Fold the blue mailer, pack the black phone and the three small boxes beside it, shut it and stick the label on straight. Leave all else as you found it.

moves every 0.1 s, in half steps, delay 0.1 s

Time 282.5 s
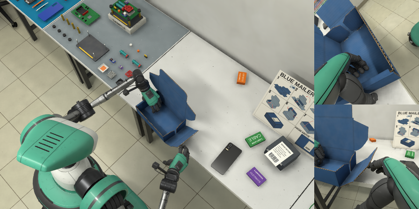C561 R492902403477575562575474560096t515488623i521605624m504606625r487607621l472604603e455886279 L460920478490599512434485574057t515490624i521419625m504419625r487422622l473421610e380883455

R472482546510508480500
R464498544512514470500i501501499
R459512543511518462500
R458516542511520460500
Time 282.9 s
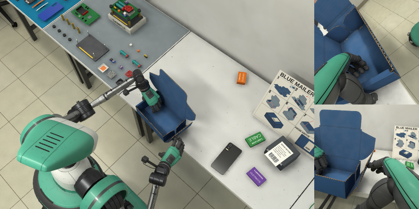C561 R486899411493573568574458552096t515488623i521606624m504606625r487607621l472604603e447896287 L460920478490599512434485574057t515490624i521419625m504419625r487422622l473421610e380883455

R459516543505518461500
R460514546499514464500e398526559
R461510549489510472500i501504499e443518554
R464506551482506480500e485518552
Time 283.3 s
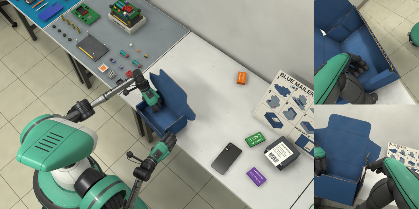C561 R478901420520569570566438542096t515488623i521603625m504606625r487607621l472604603e422905299 L460920478490599512434485574057t515490624i521419625m504419625r487422622l473421610e380883455

R486502550480502487500i501504498e528520550
R507502549479500492500e565520547
R530502547482498496500e589516546
R543502545483498497500e587510549
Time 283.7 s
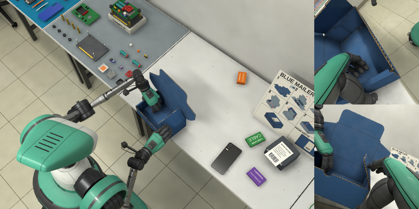C561 R476902428528575560562438549096t515488623i521605624m504606625r487607621l472604603e425909309 L460920478490599512434485574057t515490624i521419625m504419625r487422622l473421610e380883455

R545502544481496500500i502504499
R538504545478494501500
R519510538467490503500
R502512532459488505500
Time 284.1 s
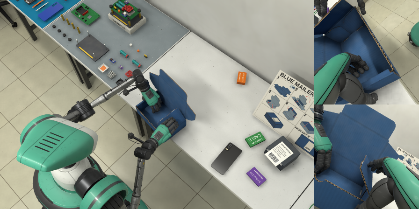C561 R484902437527582550560445558096t515488623i521609623m504606625r487607621l472604603e440911320 L460920478490599512434485574057t515490624i521419625m504419625r487422622l473421610e380883455

R498512527454488507500i501498501
R500510523451490507500e565478573
R501510517450494505500i500497501e573468573
R503508514451500500500t501501501e563466574
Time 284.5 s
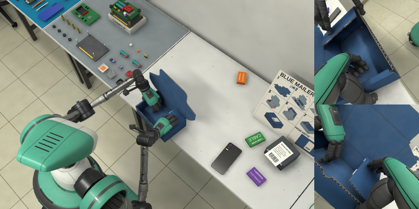C561 R483904440521595523557469576096t515487622i522608623m504607625r487607621l472604603e452908334 L460920478490599512434485574057t515490624i521418625m504418625r487422622l473421610e380883455

R504506509451502496500e556460572
R504504509450502493500i499500500e551456569
R506502506450500490500t500501500e553448563
R504502505452500490500e540452560
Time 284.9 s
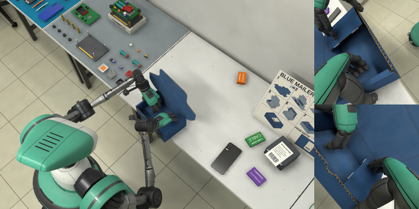C561 R484906440525596491557493582096t516487623i521606624m504606625r487607621l472604603e464900348 L460920478490599512434485574057t515490624i521418625m504419625r487422622l473421610e380883455

R505500503469500493500t499501500
hold
hold
hold
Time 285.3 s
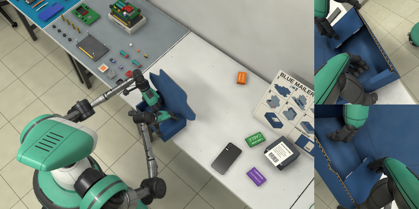C561 R484905440530592474557505582096t515488623i521606624m505607625r487607621l472604603e469894356 L460920478490599512434485574057t515490624i521418625m504418625r487422622l473421610e380883455

hold
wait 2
R499502483495478511500
R498498466493458519500
R502496462491446525500m500497501
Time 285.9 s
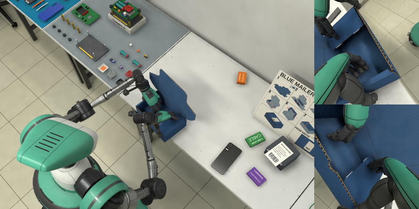C561 R484905439529592475553506585096t515488623i521606624m504608625r487607621l472604603e469894355 L460920478490599512434485574057t515490624i521418625m504418625r487422622l473421610e380883455

R507496469492446528500
R513498480491446530500m500495501
R517502484491444530500t500501501i500498501m501492501r500499500
R521506492494444525500m501492501
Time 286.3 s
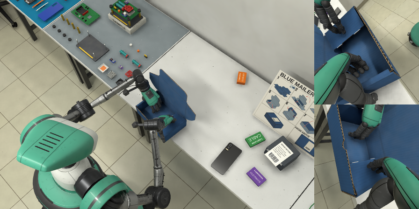C561 R484904433522595480516517597096t515488623i521606624m503609625r487607621l472604603e474894346 L460920478490599512434485574057t515490624i521418625m504419625r487422622l473421610e380883455

R524510499501444522500t500503501i500496501m501490501r500496500l500498501
R525514506507442519500t500503501i500497501m501491501
R527516510510442518500t500503501i500497501m501494501
R528516515511442516500t500504501i500498501m501499500r500497500l500499501
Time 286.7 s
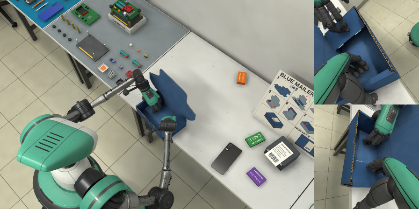C561 R488905432515598487475516595096t515490624i521602625m503601625r487603621l473601604e477892344 L460920478490599512434485574057t515490624i521418625m504419625r487422622l473421610e380883455

R526518518512446515500t500509502i500494501m501500500r500495500l499498501
R520518517512460507500t500520503i500489502m500497500
R513518513513478501500t500522502i500489501m500495500r500495500l500497501
R510518511512490496500t501527500i499485501m500493500l500498501
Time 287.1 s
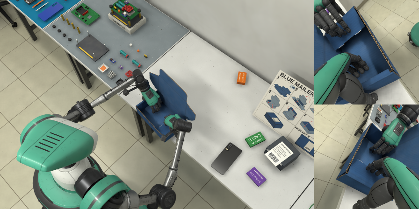C561 R492907436509600500442506581083t515500626i521598626m504599625r487598621l472598606e479889346 L460920478490599512434485574057t515490624i521418625m504419625r487422622l473421610e380883455

R511518509514496492500t501519498i499486501m500494500r500497500l500498501
R511518509514496492500t501506498i499491500m500496500r500496500l500497501
R511518509514498492500t500497499i500496500r500496500l500496502
R509520508512498491500t499491500i500499499m500499500r500496500
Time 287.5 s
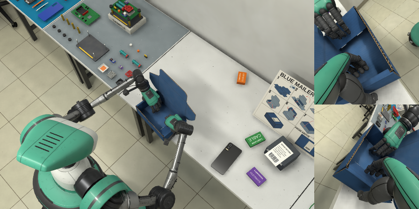C561 R494910438512599510437500578048t516526626i521587627m504591625r487594621l472595607e478891344 L460920478490599512434485574057t515490624i521418625m504418625r487422622l473421610e380883455

R509520508514498492500t499489500i500498499m500496500r500494500l500495502
R507518507515496495500t499487499i500499499
R509516505514498497500t500493499i500496499m500493500r500494500l501494501
R509516505513498498500i500495499
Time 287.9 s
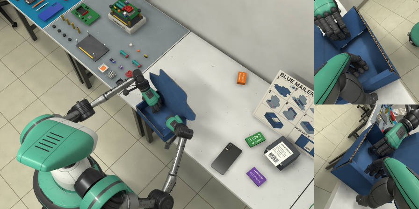C561 R495913440516597520435495576058t515514625i521587626m504588625r487588621l472590609e476894341 L460920478490599512434485574057t515490624i521418625m504419625r487422622l473421610e380883455

R509518505513498498500i500501500m500498500l500499500
R509518505514498499500i500499500r500495500l500496500
R507516507514498499500t500506499i500496500m500499499r500495500l500495500
R506514506514496499500m500498500
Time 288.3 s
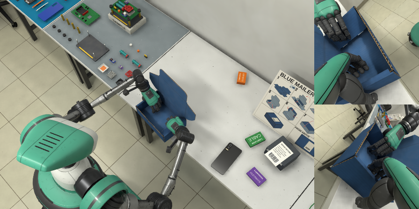C561 R496916441516594530434488574060t515511625i521587625m504584625r488584621l473586609e474896338 L460920478490599512434485574057t515490624i521418625m504419625r487422622l473421610e380883455

R506514506512496500500t500506500i500494500m500497500r500497500
R507514504512496500500t500505500i499494500m500496500r500497500l500498500
R507514504511496502500t500505500i500494500m500496500r500496500l500497500
R507512504512496503500t500506500i500493500m500496500l500496500
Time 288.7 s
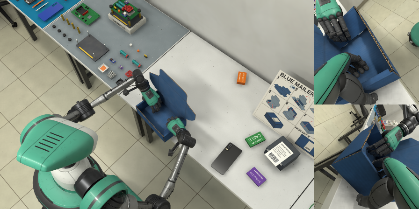C561 R497918442515591539432481571050t515517624i521583625m504581625r488579621l473581609e472897336 L460920478490599512434485574057t515490624i521418625m504419625r487422622l473421610e380883455

R506512506511496502500t500506499i500492500m500496500r500496500l500496500
Rt500507499i500492500m500496500r500496500l500496500
R503506502502500501500t501508498i499491499m500495499r500496500l500496500
Rt501508499i499492499m500495499r500496500
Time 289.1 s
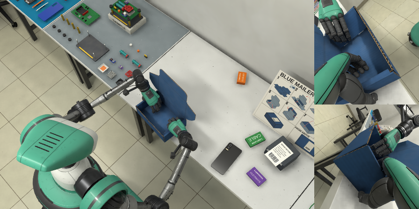C561 R497919442513588546430475568037t515524623i521578625m504576625r488574621l473576609e471898336 L460920478490599512434485574057t515490624i521418625m504419625r487422622l473421610e380883455

Rt501509499i499491499m500495500r500497500l500497500
Rt501509498i500492499m500496500r500497500l500497500
Rt501505499i500495499r500497500l500496500
Ri500497500m500498500r500496500l500496500
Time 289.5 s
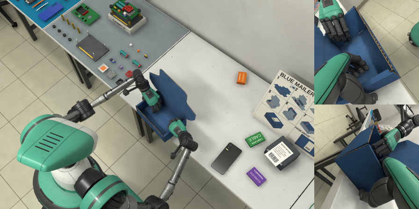C561 R498919442513588546431475568028t515528623i521571625m504571625r488570621l473572609e471899335 L460920478490599512434485574057t515490624i521419625m504419625r487422622l473421610e380883455

Rt500502500i500498500
R500500504497502498500t501507499i500496500m500498500
R502498504488506493500t501511497i500494499m500497499
R503498502481508488500t502519494i500491498m500496499
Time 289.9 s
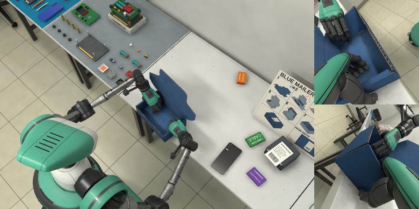C561 R498919442514588545431476568027t515528623i521570625m504569625r488566621l473568609e471898336 L460920478490599512434485574057t515490624i521419625m504419625r487422622l473421610e380883455

R504496500478510486500t502519494m500496499
R504496500481510488500t502520494i500489498m500494499r500498500l500498500
R506496499486508492500i499487497m500493498r500497499
R506496499491504495500t501520493i499485497m500491498r500496499l500497500
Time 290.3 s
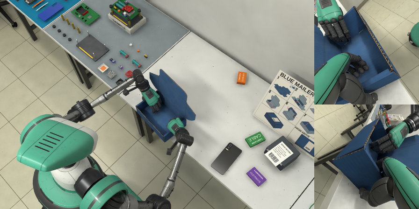C561 R498919442523592532434491575023t516532623i521570625m504569625r488567622l473568609e473897337 L460920478490599512434485574057t515490624i521418625m504418625r487422622l473421610e380883455

R506496499493504496500t501521492i499483496m500490497r500495499 Lt500498500i500500501
R508496498495504497500t502522492m500489497l500498500
R508496498494504499500t502523491i500483495
R508496498t502525490i499483495m500490497r501495499l500498500
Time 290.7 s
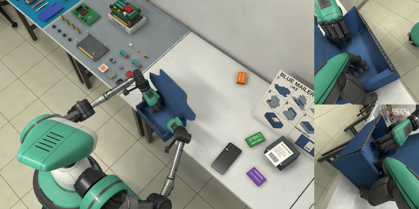C561 R498918442527592527436496576019t515533623i521568625m504567625r487565621l472565609e474896338 L460920478490599511434485574057t515490624i521418625m504418625r487422622l473421610e380883455

R507494500498500503500t502524490i499484495m500490497r501495499l500498500
R504492500501498506500t502524489m500491497l500498500
R503490502504498509500t502523489i500488496m500493498l500497500 Lt500499500
hold
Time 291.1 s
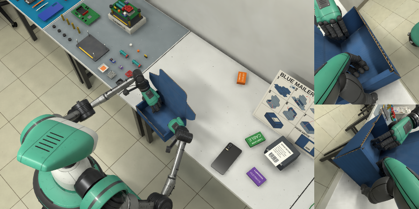C561 R499918441525593525436497577004t516540621i520560623m504560623r488561621l472563609e475895338 L460920478490599511434485574056t515490624i521419625m504419625r487422622l473421610e380883455

Rt502522489i500488496m500493498l500498500
Rt501523489i499487496r500498499l501497499
Rm501492498 Li500499500
Rt501524489m501492497
Rt502525488i499487495m501492497l500499500
Rt502526488m500492497 Li500499501
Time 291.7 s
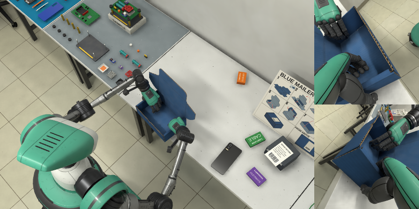C561 R499917441523594527435494576004t516540622i520559624m504559624r488560620l472560609e475895338 L460920478490599511434485574057t515490624i521419624m504419625r487422622l473421610e380883455

R501498503502500501500t501522490i500489496r500499500
R500500500510498495500t500517493i500491497m500494497
R498504499520496487500t499514495i500493498m500494498r499500500
R497508498525496482500t499512496i500495499m500495498
R497508498525496482500t498510496i500496499m500496498
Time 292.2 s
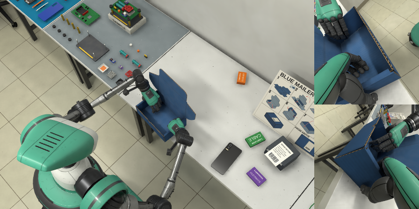C561 R499918441527590535433491574005t515539623i521559625m504559625r488560621l472560609e474896336 L460920478490599511434485574057t515490624i521419625m504419625r487422622l473421610e380883455

R498512499518498485500t498509497i500497499
R499514502513500487500t498508497
R499518502509500489500i500498499
R500520500509500489500t499507498m501497499
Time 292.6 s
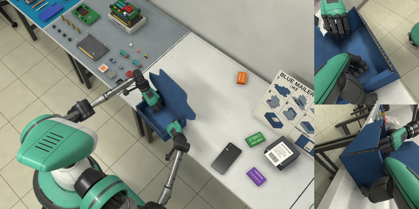C561 R499918441535581546432488572005t515538623i521558625m504559625r487560621l472560610e470900329 L460920478490599512434485574057t515490624i521419625m504419625r487422622l473421610e380883455

R502522501505500491500i500499500
Rr500501501
Rt498508497
Rm500497498
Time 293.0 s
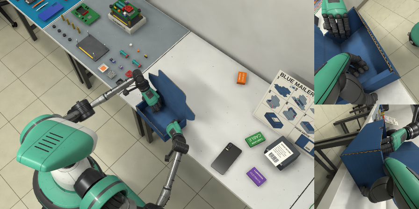C561 R499918441537579548432488572006t515538623i521559625m505559625r487561621l472560610e469900328 L460920478490599512434485574057t515490624i521419625m504419625r487422622l473421610e380883455

Rr501499500
R502522501501500494500t499506498m500497499r500499500l500499500
R502522501500500493500t500502500i500499500m500499500
R503522499500502493500t500499500i500501500m500501500r499502500l500501500
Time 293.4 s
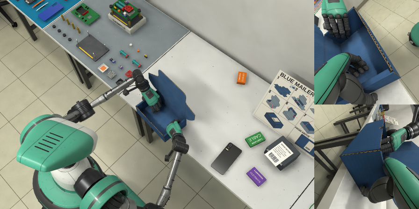C561 R499918441537579548432489572006t515538623i521559625m504559625r487561621l472561610e469900328 L460920478490599512434485574057t515490624i521419625m504419625r487422622l473421610e380883455

R503520499501502491500t500498500i500502500m500502500r500503500l500502500
R504520498502502489500t500501500i500500499m500499500r500501500l500500499
R504520498500502488500t500499500i500501500m501500500r500501500l500501500
R504520498499502490500t500497500i500503500m500503500r500503500l500503500
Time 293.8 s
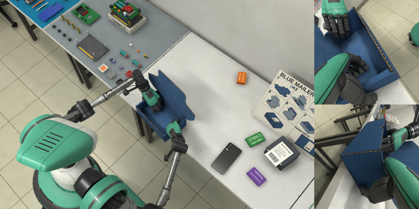C561 R500918441540578548432490573009t515537624i521560625m504560625r487563621l473562609e469900327 L460920478490599512434485574057t515490624i521419625m504419625r487422622l473421610e380883455

Rt500493500i500506500m500506499r500504500l500505500
Rt500493500i500506500m499506499l500507500
Rt500494501i500503500m499503500l500504500
hold
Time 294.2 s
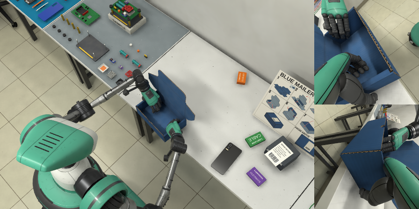C561 R500918441542578547433492574021t515531624i521566625m504566625r487566621l473568609e469900327 L460920478490599512434485574057t515490624i521419625m504419625r487422622l473421610e380883455

hold
R506516501495498504500t500498500i499500500m500501500r500501500l500501500 L499516513503504488500t501494500i500501500m500501500
R510512504492496514500t500497500i500502500m500502500r500502500l500502500 L500512526502508473500t501484499i500506500m500503500
R513504506489496521500 L501506536501508463500t502473496i499513499m500506499
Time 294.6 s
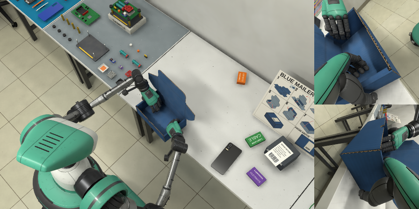C561 R500918441539580546433491573024t515528624i521566625m504567625r487567622l473569609e469900328 L460921479496599511435489575054t515487624i521418625m504419625r487422622l473421610e379884455

R515498507488496523500t500497500i500503500m500502500r500503500l500502500 L503498537501508461500t503467491i499520497m500511498r500504500l499503500
R512492507488496523500 L504492531502508459500t502473492i500518497m500511498r500506500l499505500
R509488508488496523500l500502500 L506488529501508461500t501482493i500514497m500512498r500509500l500509500
R516490517491496518500m500501500 L508488533500506465500t500493499i500509499r500509500l500509500
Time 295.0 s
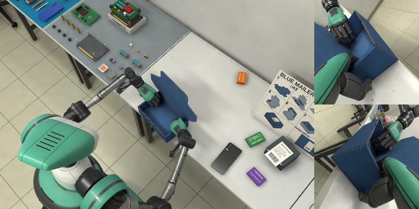C561 R502917442525588540432487572030t515524624i521569625m504569625r487570622l473571609e473897334 L462920485523597511438506579008t517456618i521436623m504431623r487427622l472425610e373887455

R526496530495494511500 L514492539499502471500t500500501i500507499m500505500r500508500l500508500
R533500542499492506500 L524496545499496483500t500504503i500504500m500502501r500507500l500506500
R538500549499490502500 L532498550500490493500t500505503m500501502l500501500
R540500550500490500500 L537498554501488498500t499506502i500501500m500501501l500501500
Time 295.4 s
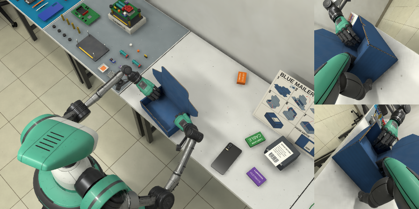C561 R507917449516591537430484570031t515524624i521570625m504570625r487570622l473573609e477892344 L466918493539592511440516579008t517460620i521438624m504436624r487436622l472434610e373887456

R540500550500492500500 L534498551502488501500t499503501
R540500550500492500500 L524486534500488507500t500499499i500499500m500500499r500499500
R536496548498492499500t500497500i500503500m500503500r500503500l499503500 L513470510498488515500t501496498
R516480531490496501500t500496500 L497446486496488521500i500498500m500498499r500498500l500499500
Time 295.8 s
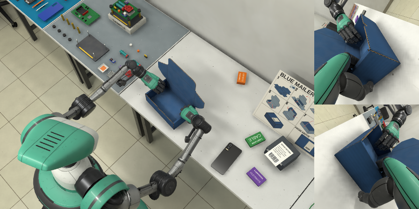C561 R515917459513592538426483565031t515524624i521570625m504570625r487570622l473573609e480882359 L472917502535593513434515573011t516464622i521439624m504436624r487437622l472434610e381878459

R492462509482502503500 L484426469496486526500i500499500m500499500r500499500
R476442490477508502500t501495500i500505500m500504500r500505500l500504500 L470412461495484527500t500499500i500499500m500498500r500499500l500499500
R469426478475514503500t501497500i500503500m500503500r501503500l500502500 L468412461496484526500t500504500i500496500m500496500r500496500l500496500
R466416472475516503500t500494500i500506500m500506500r501506500l500506500 L478440475497488517500t499516503i500488501m500489501r500490500l500488500
